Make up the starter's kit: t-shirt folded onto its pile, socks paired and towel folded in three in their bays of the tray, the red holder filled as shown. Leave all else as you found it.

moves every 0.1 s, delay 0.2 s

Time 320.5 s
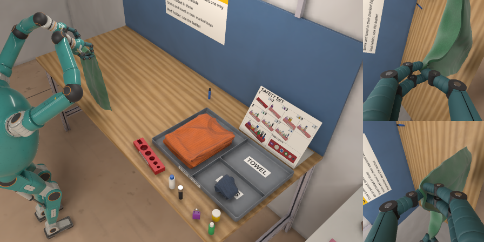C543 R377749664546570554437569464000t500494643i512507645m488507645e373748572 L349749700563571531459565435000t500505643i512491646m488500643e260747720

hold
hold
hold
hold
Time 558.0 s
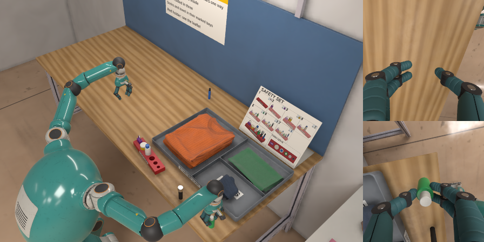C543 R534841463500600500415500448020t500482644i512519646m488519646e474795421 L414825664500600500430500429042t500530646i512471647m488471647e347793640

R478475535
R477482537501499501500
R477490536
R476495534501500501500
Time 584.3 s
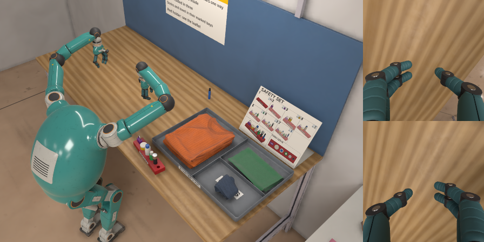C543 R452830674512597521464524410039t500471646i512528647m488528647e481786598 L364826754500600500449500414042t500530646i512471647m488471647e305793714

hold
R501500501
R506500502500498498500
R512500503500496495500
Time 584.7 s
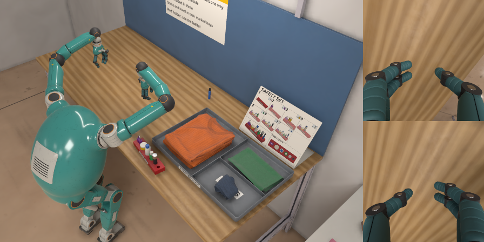C543 R452829674512597521464524410039t500471646i512528647m488528647e481786597 L364825754500600500449500414042t500530646i512471647m488471647e306793714

R520501505501495493500
R526501507501493491500
R529502508501492490500
R530502509502491489500
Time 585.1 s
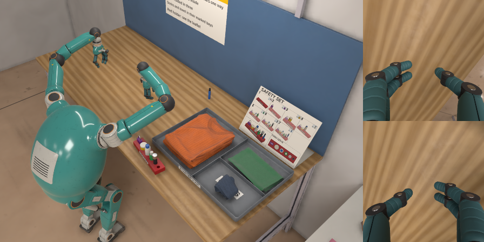C543 R457829675517596522470526408039t500471646i512528647m488528647e482787597 L364825754500600500449500414042t500530646i512471647m488471647e306793714

R531502509502491488500
R531503509501492489500
R530504509501492489500
R530504509502491489500
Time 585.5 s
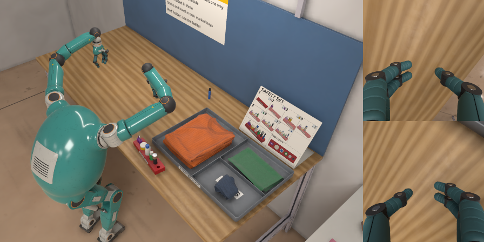C543 R471830679529592526487531406039t500471646i512528647m488528647e483788596 L364825754500600500449500414042t500530646i512471647m488471647e305793714

R530503509502491489500
R530504508501491489500t500501500e503502493
R530505508501492488500
R530505509502492488500
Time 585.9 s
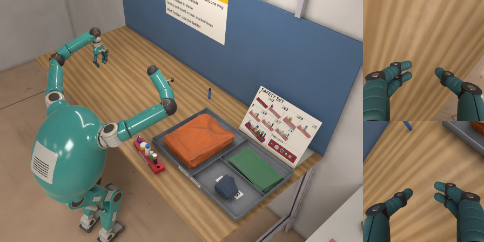C543 R484831683540586532504533406039t500471646i512528647m488528647e484790594 L364825754500600500449500414042t500530646i512471647m488471647e305793714

R530506509502491489500
R530505509502491489500
R530505508501492489500m500499500
R530506509500492489500i500499500
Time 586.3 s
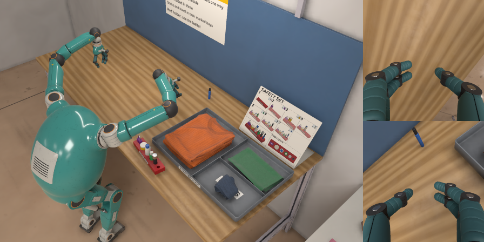C543 R498834687549578539522532408039t500472646i512528647m488528647e486792592 L364825754500600500449500414042t500530646i512471647m488471647e305793714

R529509509499493488500
R529511509498494488500
R529513509497494487500
R529515509497494487500t500501500e500508507
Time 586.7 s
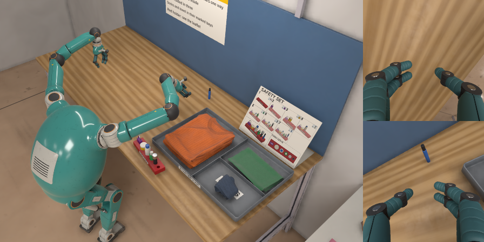C543 R512836692557569545538527411038t500472646i512527647m488527647e487796591 L364825754500600500449500414042t500530646i512471647m488471647e306793714

R529517509497495488500e499507508
R529519509497495488500
R527519509497495488500
R524517508498495489500
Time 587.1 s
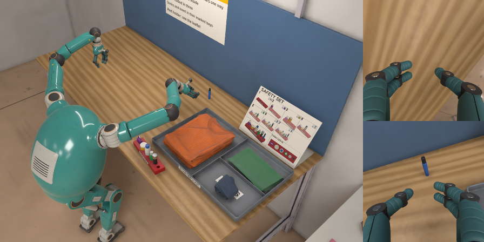C543 R525842696565560547550514414037t500473646i512527647m488527647e487800594 L364825754500600500449500414042t500530646i512471647m488471647e305793714

R518513505498496492500
R512509503499498495500
R505503502500499497500
hold
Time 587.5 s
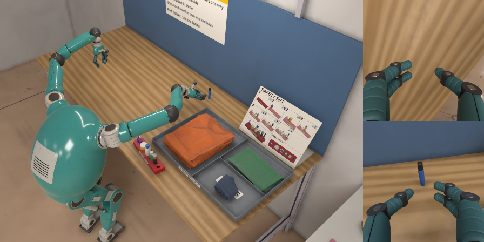C543 R536850699570552549557501418037t500473646i512527647m488527647e487805597 L364825754500600500449500414042t500530646i512471647m488471647e305793714

R500500500
hold
Ri500499500m500499500
R502502502
R504503506
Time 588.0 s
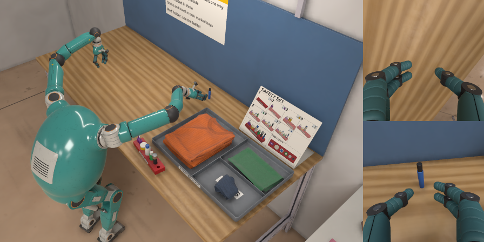C543 R537850700571550550557500418037t500473646i512527647m488527647e487806598 L364825754500600500449500414042t500530646i512471647m488471647e305793714

R506505509
R508506511t500501500i500499500
R510507512m500499500
R511506512m500500501
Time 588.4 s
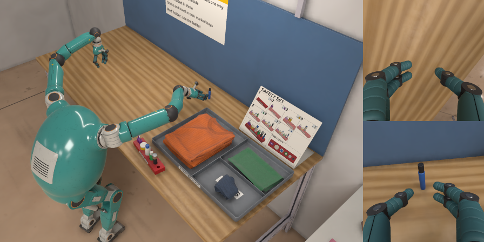C543 R539852703571550549557500418036t500473646i512526647m488526646e486808601 L364825754500600500449500414042t500530646i512471647m488471647e306793714

R512506511t500501500i500499500m500498500
R513505510m500499500
R513504509t500504499i500497499m500497499
R512503508t500501500i500499500m500499500
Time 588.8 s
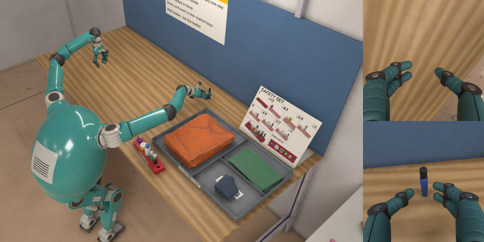C543 R544855708571550549557500418034t500474646i512525647m488525647e483811607 L364825754500600500449500414042t500530646i512471647m488471647e306793714

R509503507t500504499i500497499m500497499
R506502504t500499500i500501500m500501500
Rt500500501i500499500m500499500
R500500501t500499500
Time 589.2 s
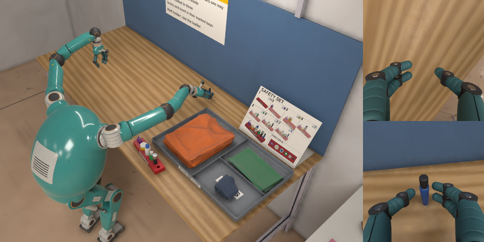C543 R549856711571550550557500418029t500477645i512523646m488523646e479815613 L364825754500600500449500414042t500530646i512471647m488471647e306793714

hold
R500500500
hold
hold
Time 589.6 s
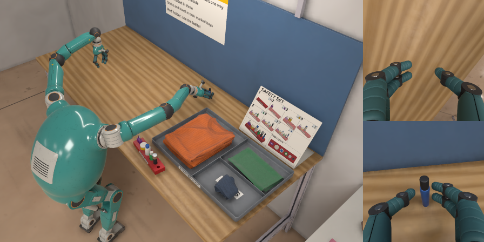C543 R549856711571550550557500418030t500476645i512523646m488523646e479816614 L364825754500600500449500414042t500530646i512471647m488471647e306793714

hold
R501500499
hold
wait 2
R499500500t500501500m500499500
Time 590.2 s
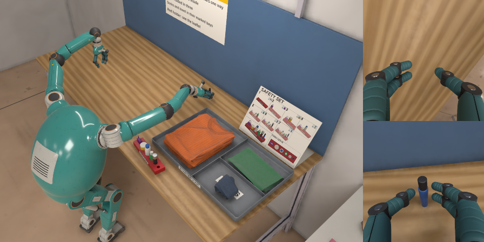C543 R549856711571550549557500418030t500476645i512523646m488523646e479816614 L364825754500600500449500414042t500530646i512471647m488471647e305793714

R498500499t500505499i500497499m500496499
Rt500500501i500499500m500499500
Rt500506499i500495499m500495499
Rt500501501i500498501m500498501
Rt500504499i500498500m500497500
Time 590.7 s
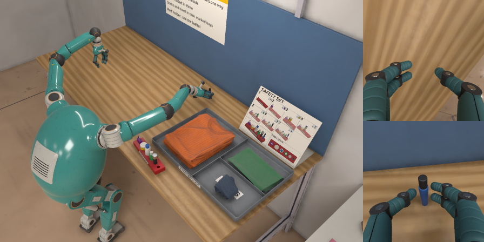C543 R549856711571550550557500418026t500478645i512521646m488521646e479815613 L364825754500600500449500414042t500530646i512471647m488471647e305793714

Rt500509497i500494498m500493498
Rt500502500i500499500m500499500
Rt500503500i500497500m500498500
Rt500498501i500501501m500501501
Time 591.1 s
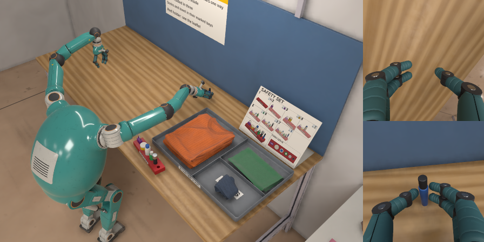C543 R549856711571550550557500418014t500485644i512517645m488516645e479815613 L364825754500600500449500414042t500530646i512471647m488471647e305793714

Rt500507498i500495499m500494499
Rt500513495i500490497m500489497
Rt500500502i500497501m500500501
Rt500499501i500500501m500499500
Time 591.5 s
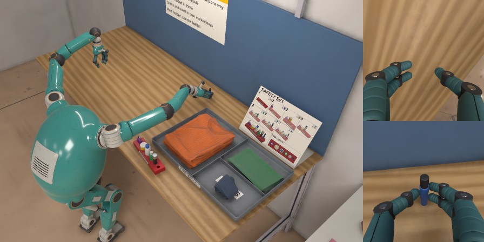C543 R549856711571550550557500418012t500486644i512515646m488515646e479815613 L364825754500600500449500414042t500530646i512471647m488471647e305793714

Rt500506498i500496499m500494498
Rt500514493i500491495m500489495
Rt500515493i500490495m500488495
Rt500515493i500489496m500487495
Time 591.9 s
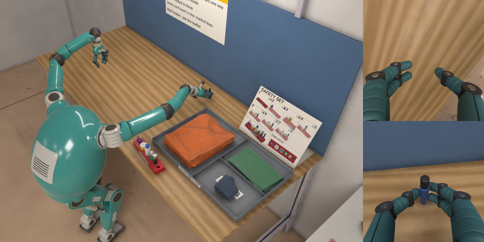C543 R549856711571550550557500418011t500486645i512514646m488514646e479815613 L364825754500600500449500414042t500530646i512471647m488471647e305793714

hold
hold
hold
R500493500
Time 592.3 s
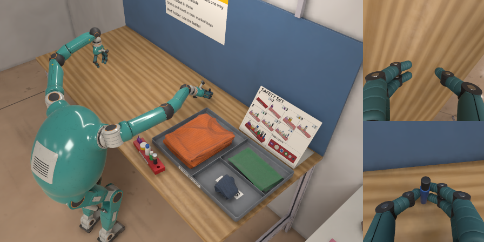C543 R549856711571550550557500418009t500488644i512513646m488514646e479815613 L364825754500600500449500414042t500530646i512471647m488471647e305793714

R499485500
R497476499500499500500
R495472497500498500500
R490469495500495501500
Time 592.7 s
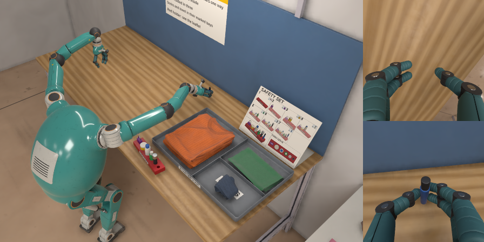C543 R548852711571550550557500418009t500488644i512513646m488514646e480814613 L364825754500600500449500414042t500530646i512471647m488471647e306793714

R484469495499491501500
R478471494499490501500
R474475493499490502500
R473480492499490502500e507483477
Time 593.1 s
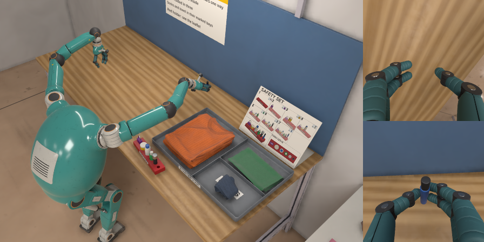C543 R543839709565551556565500424009t500488644i512513646m488514646e483806606 L364825754500600500449500414042t500530646i512471647m488471647e305793714

R473485492499489501500e506486476
R473489492499488501500e505488477
R474491492499487501500
R474493492500486501500
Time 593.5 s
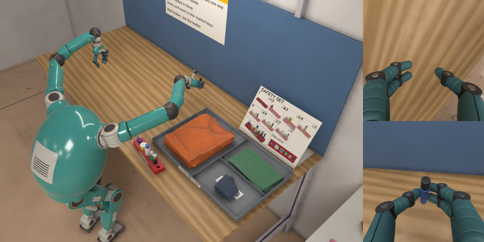C543 R530831705555553565576500435009t500488644i512513646m488514646e486798595 L364825754500600500449500414042t500530646i512471647m488471647e305793714

R472492492500486501500
R472494491499487500500
R471494491499487500500
R470495490499486501500
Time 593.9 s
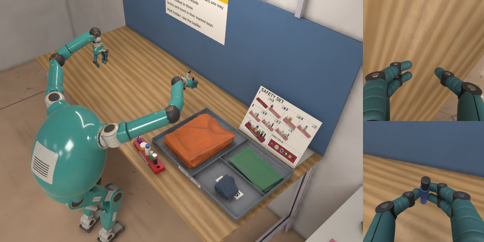C543 R518828702540554574588500452009t500488644i512513646m488514646e488795585 L364825754500600500449500414042t500530646i512471647m488471647e306793714

R471496490500486501500
R472497491500488501500
R474499492499489501500
R480499494499491500500
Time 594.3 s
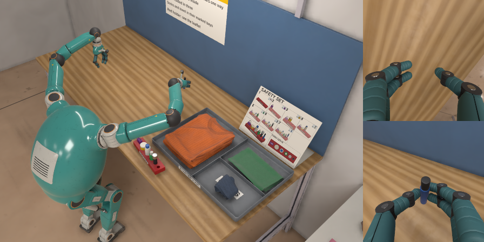C543 R505826698524555580596500471009t500488644i512513646m488514646e489794577 L364825754500600500449500414042t500530646i512471647m488471647e306793714

R487500495500494500500
R493500498
hold
hold
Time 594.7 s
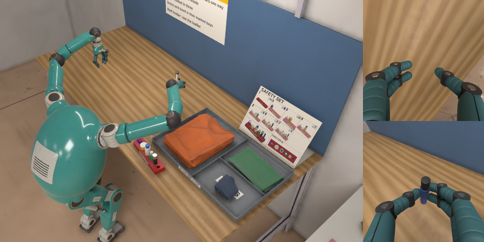C543 R497826695515555582598500482009t500488644i512513646m488514646e490794573 L364825754500600500449500414042t500530646i512471647m488471647e306793714

R500500500
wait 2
B498499500
B494496500
B488493500
B481490500
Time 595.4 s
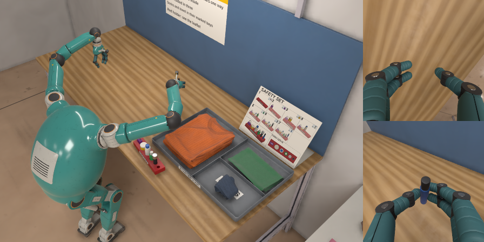C543 R496826695515556582598500482009t500488644i512513646m488514646e490794572 L364826754500600500449500414042t500530646i512471647m488471647e306793714

B475486500
B470482500
B464480500
B459477500
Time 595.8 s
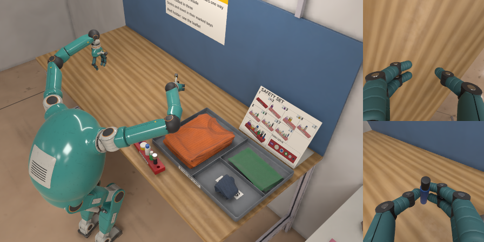C543 R495826687515556582598500482009t500488644i512513646m488514646e489794564 L363826745500600500449500414042t500530646i512471647m488471647e305793705

B455474501
B451472501
B447470500
B444468500
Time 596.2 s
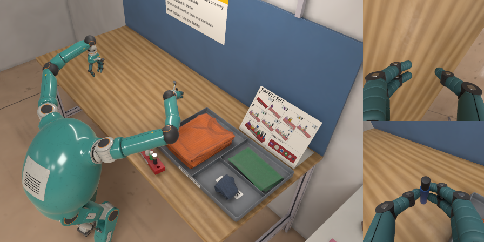C543 R493826666515556582598500482009t500488644i512513646m488514646e486794543 L360826725500600500449500414042t500530646i512471647m488471647e302793685

B442467500
B440466500
B439466500
B439465501
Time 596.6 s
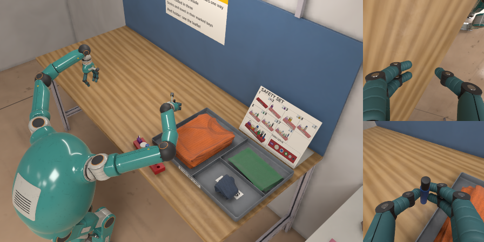C543 R490826638515556582598500483009t500488644i512513646m488514646e483794515 L357825696500600500449500414042t500530646i512471647m488471647e299793657

B439465501
B440466500
B441467500
B443468500
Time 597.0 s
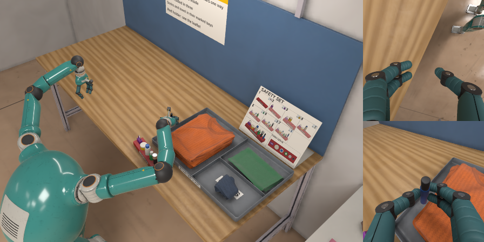C543 R486826607514555582598500483009t500488644i512513646m488514646e480794485 L353825665500600500449500414042t500530646i512471647m488471647e295793625

B446470501
B450471501
B454474500
B458476500
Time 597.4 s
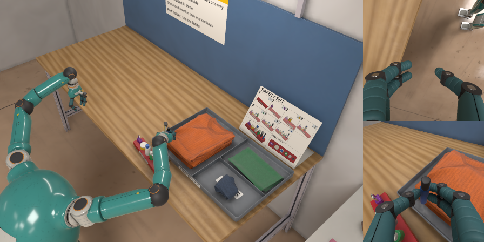C543 R482826578514555582598500483009t500488644i512513646m488514646e476794456 L350825636500600500449500414042t500530646i512471647m488471647e292793596

B463479500
B469482500
B474486500
B480489500
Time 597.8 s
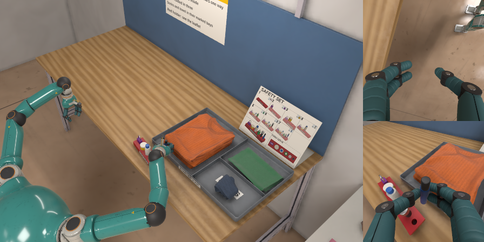C543 R480825557514555582599500483009t500488644i512513646m488514646e474794434 L347825614500600500449500414042t500530646i512471647m488471647e289793575

B486492500
B493495500
hold
hold
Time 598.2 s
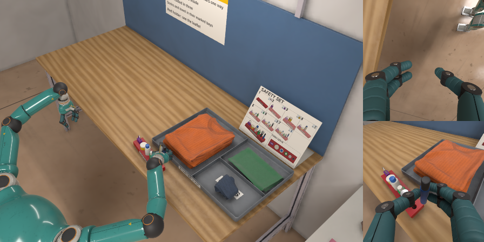C543 R479825546514555582599500483009t500488644i512513646m488514646e473794424 L346825604500600500449500414042t500530646i512471647m488471647e288793564

hold
hold
hold
hold
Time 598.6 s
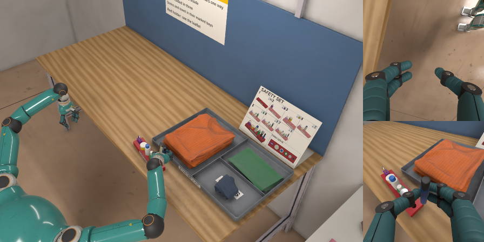C543 R479826546514556582599500483009t500488644i512513646m488514646e473794423 L346826604500600500449500414042t500530646i512471647m488471647e288793564

hold
R496503500501499499500
R492508500502499498500
R489513501502498497500
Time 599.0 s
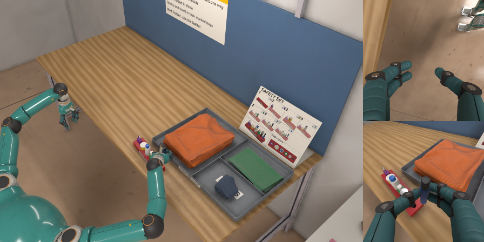C543 R479826546514555582599500483009t500488644i512513646m488514646e473794423 L346825604500600500449500414042t500530646i512471647m488471647e288793564

R487516501503497497500
R487519502504496496500
R489520503504496496500
R490520504505497497500
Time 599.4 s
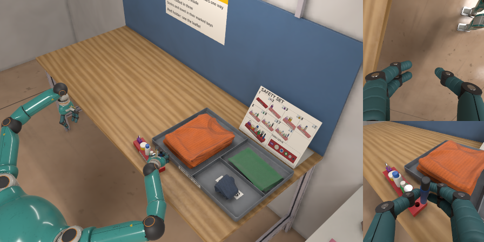C543 R474832546514551585599496486009t500488644i512513646m488514646e473796423 L346825604500600500449500414042t500530646i512471647m488471647e288793564

R492520505505498497500
R494521505505499498500
R496519505506499499500
R498515503505500500500
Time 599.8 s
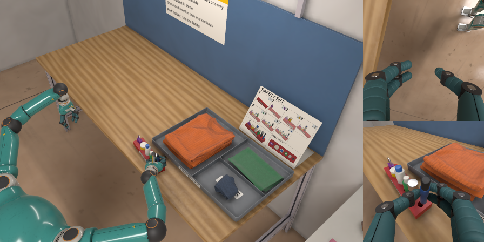C543 R470840549513544589599491490009t500488644i512513646m488514646e475803423 L346825604500600500449500414042t500530646i512471647m488471647e288793564

R498510502503500500500
R498508501e500504503
R499508501
R500505501
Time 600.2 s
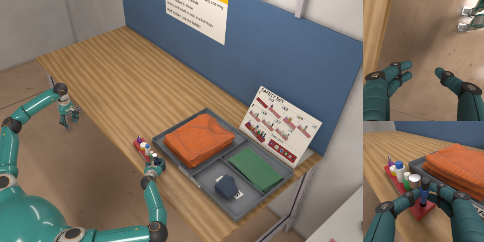C543 R469846550513539591599491490008t500488644i512513646m488514646e476810424 L346825604500600500449500414042t500530646i512471647m488471647e288793564

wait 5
R500500501
hold
hold
hold
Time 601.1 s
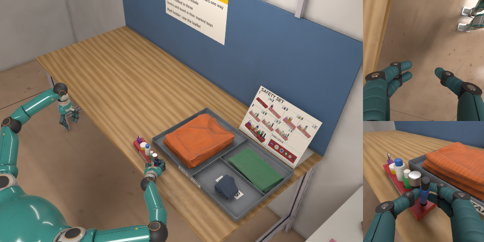C543 R469848551513538591599491490009t500488644i512513646m488514646e476811425 L346825604500600500449500414042t500530646i512471647m488471647e288793564

R499501499
R499503499501500500500
R500503499502500499500
R500503500502500499500
R500503500502500500500e501512497
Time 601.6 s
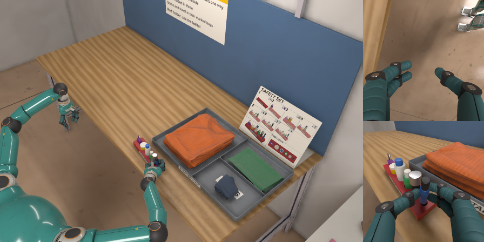C543 R469848550513538592599491490009t500488644i512513646m488514646e476812425 L346825604500600500449500414042t500530646i512471647m488471647e288793564

R500503500e501513497
R500502500
R500500500
Rt500515493m500488496
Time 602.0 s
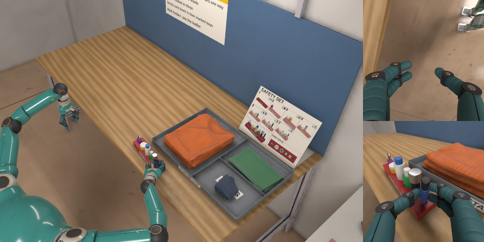C543 R468850550513536593599491490008t500488644i512513646m488514646e476817424 L346826604500600500449500414042t500530646i512471647m488471647e288793564

hold
hold
R501501500
hold
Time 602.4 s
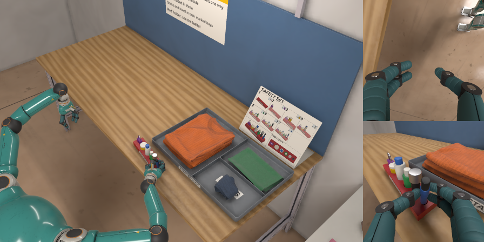C543 R468850550513536593599491490008t500488644i512513646m488514646e476817424 L346825604500600500449500414042t500530646i512471647m488471647e288793564

R501500500499500500500
R500499501498500500500
R500499502496500500500
R500500502495500501500
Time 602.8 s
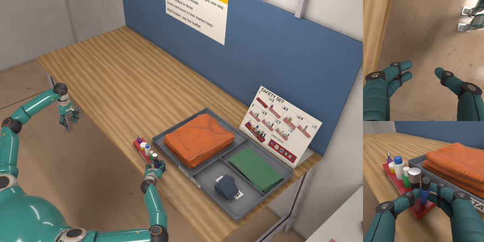C543 R469850550513536592599491490008t500488644i512513646m488514646e476817424 L346825604500600500449500414042t500530646i512471647m488471647e288793564

hold
R500500501498500500500
hold
hold
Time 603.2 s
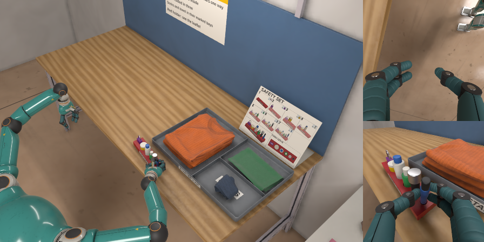C543 R469850551513541590599491490008t500488644i512513646m488514646e476813426 L346825604500600500449500414042t500530646i512471647m488471647e288793564

R501500499
hold
hold
R500500500498500500500
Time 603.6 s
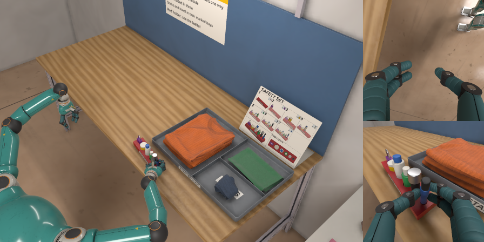C543 R469850551513542590599491490008t500488644i512513646m488514646e476813426 L346825604500600500449500414042t500530646i512471647m488471647e288793564

R500499502496500501500
R500499503494501501500
R500500504493500501500
R501500504493500501500
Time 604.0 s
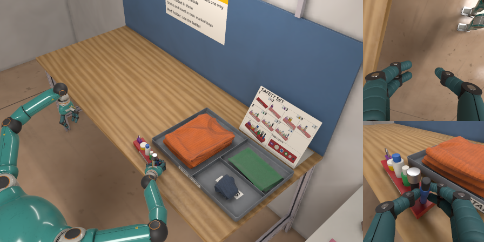C543 R469850551513545589599491490008t500488644i512513646m488514646e476811427 L346825604500600500449500414042t500530646i512471647m488471647e288793564

R501500503494500501500
R500500503495500501500
R500500502497500500500
R500500500
